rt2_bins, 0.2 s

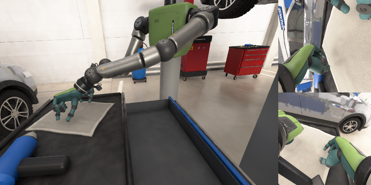R 618 -172 859, 34 19 -92, 54 -84 2, 18, tips 15 23 124, 15 70 125, 6 44 74, -10 40 66, -21 39 60. L 761 -86 861, 56 29 -78, -50 87 -4, 19, tips 15 -23 124, 15 -71 126, 6 -43 74, -10 -40 66, -22 -39 60. Camera 877 465 1163, -68 -62 -40, -66 75 -4

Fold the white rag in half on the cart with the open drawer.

0 127 125 119 128 128 127 206 128 128 128 128 128 128 128 128 128 128 128 128 128 128 128 128 127 116 128 128 128 206 128 128 128 128 128 128 128 128 128 128 128 128 128 128 128
